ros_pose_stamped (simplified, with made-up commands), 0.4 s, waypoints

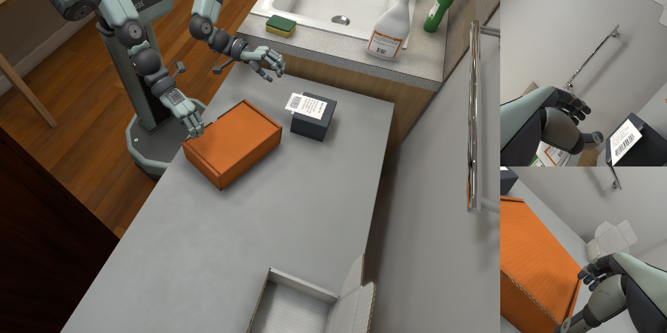R 593 -230 129, 28 -2 -96, 96 -6 28, 64, tips 7 -11 102, 18 65 105, 3 66 105, -10 63 102. L 640 50 158, 75 16 -64, -63 -14 -76, 30, tips 12 -19 104, 18 -61 105, 3 -61 105, -10 -61 102. Base. Camera 1063 -526 773, -36 40 -84, 74 67 0
right_pose: {position: {x: 0.5929, y: -0.2301, z: 0.1292}, orientation: {x: 0.723, y: 0.677, z: 0.095, w: 0.103}}
right_gripper: {position: 0.0643}
right_thumb: {thumb_x: 0.0073, thumb_y: -0.0114, thumb_z: 0.1020}
right_index: {index_x: 0.0176, index_y: 0.0645, index_z: 0.1047}
right_middle: {middle_x: 0.0031, middle_y: 0.0665, middle_z: 0.1047}
right_ring: {ring_x: -0.0104, ring_y: 0.0630, ring_z: 0.1024}
left_pose: {position: {x: 0.6403, y: 0.0497, z: 0.1581}, orientation: {x: -0.708, y: 0.567, z: -0.265, w: 0.328}}
left_gripper: {position: 0.0300}
left_thumb: {thumb_x: 0.0125, thumb_y: -0.0186, thumb_z: 0.1042}
left_index: {index_x: 0.0176, index_y: -0.0613, index_z: 0.1055}
left_middle: {middle_x: 0.0034, middle_y: -0.0611, middle_z: 0.1050}
left_ring: {ring_x: -0.0104, ring_y: -0.0613, ring_z: 0.1024}
base: {forward: 0.0000, left: 0.0000, turn_left: 0.000}

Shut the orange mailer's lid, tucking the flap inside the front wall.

right_pose: {position: {x: 0.5929, y: -0.2219, z: 0.1274}, orientation: {x: 0.707, y: 0.691, z: 0.105, w: 0.105}}
right_gripper: {position: 0.0656}
right_thumb: {thumb_x: 0.0072, thumb_y: -0.0114, thumb_z: 0.1019}
right_index: {index_x: 0.0181, index_y: 0.0650, index_z: 0.1054}
right_middle: {middle_x: 0.0031, middle_y: 0.0663, middle_z: 0.1046}
right_ring: {ring_x: -0.0104, ring_y: 0.0628, ring_z: 0.1024}
left_pose: {position: {x: 0.6406, y: 0.0502, z: 0.1571}, orientation: {x: -0.709, y: 0.566, z: -0.264, w: 0.327}}
left_gripper: {position: 0.0309}
left_thumb: {thumb_x: 0.0125, thumb_y: -0.0180, thumb_z: 0.1043}
left_index: {index_x: 0.0176, index_y: -0.0612, index_z: 0.1055}
left_middle: {middle_x: 0.0035, middle_y: -0.0613, middle_z: 0.1051}
left_ring: {ring_x: -0.0104, ring_y: -0.0611, ring_z: 0.1024}
base: {forward: -0.0002, left: 0.0001, turn_left: 0.000}
